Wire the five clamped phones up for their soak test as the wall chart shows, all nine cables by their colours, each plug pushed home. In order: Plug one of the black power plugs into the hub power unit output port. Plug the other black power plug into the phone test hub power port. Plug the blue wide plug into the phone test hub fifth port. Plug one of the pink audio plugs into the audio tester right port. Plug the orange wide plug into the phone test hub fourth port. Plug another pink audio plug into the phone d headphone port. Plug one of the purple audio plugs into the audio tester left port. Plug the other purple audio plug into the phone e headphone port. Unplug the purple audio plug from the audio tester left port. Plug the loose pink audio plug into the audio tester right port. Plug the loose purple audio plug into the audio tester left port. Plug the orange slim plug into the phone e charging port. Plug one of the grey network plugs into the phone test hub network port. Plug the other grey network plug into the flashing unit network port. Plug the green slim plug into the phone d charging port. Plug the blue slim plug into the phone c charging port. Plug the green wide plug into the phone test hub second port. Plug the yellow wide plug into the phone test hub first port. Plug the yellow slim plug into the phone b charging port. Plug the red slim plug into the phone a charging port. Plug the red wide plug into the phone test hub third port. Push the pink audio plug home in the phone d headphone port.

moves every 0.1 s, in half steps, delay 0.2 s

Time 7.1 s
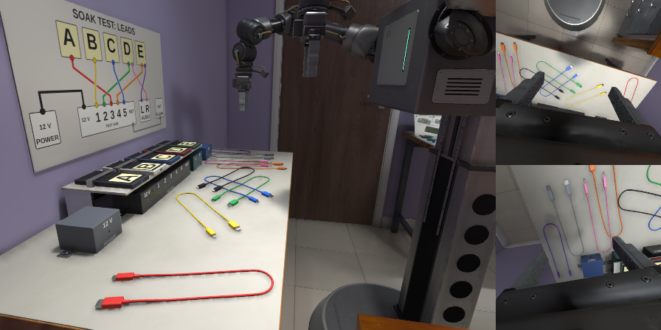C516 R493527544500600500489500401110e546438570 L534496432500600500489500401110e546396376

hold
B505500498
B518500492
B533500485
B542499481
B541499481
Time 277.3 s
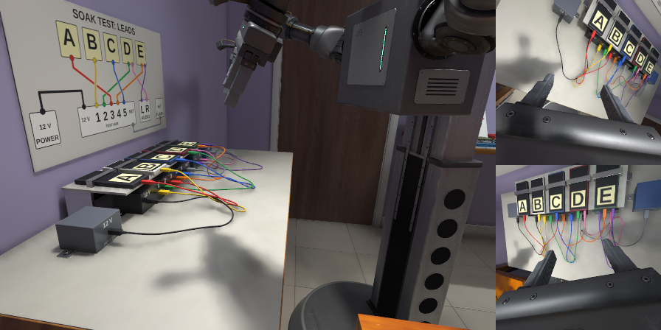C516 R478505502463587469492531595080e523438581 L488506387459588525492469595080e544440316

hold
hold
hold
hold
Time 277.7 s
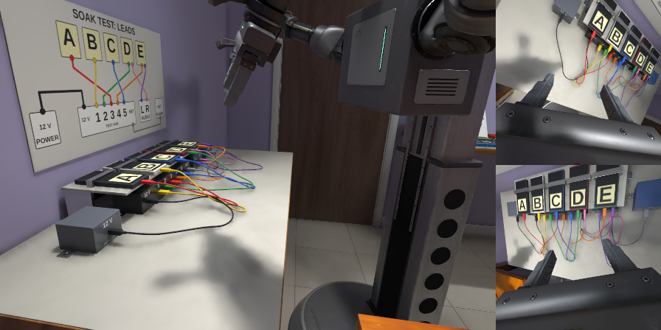C516 R478506502463588469492530595080e523438581 L488506387459588525492469595080e544440316

hold
hold
hold
hold
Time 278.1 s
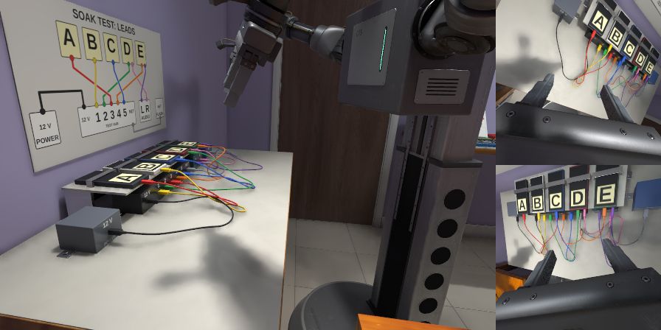C516 R478506502463588469493530595080e523438581 L488506387459588525492469595080e544440316

hold
hold
hold
hold
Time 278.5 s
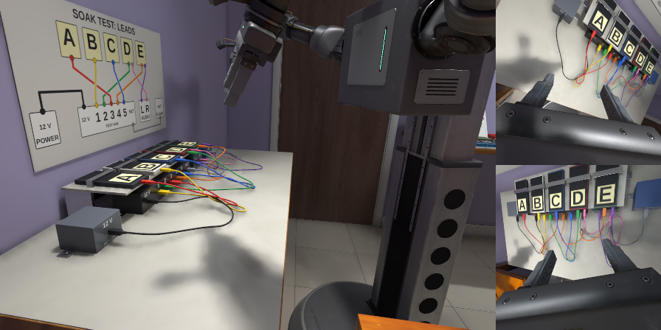C516 R478506502463588469493530595080e523438581 L488506387459588525492469595080e544440316

done
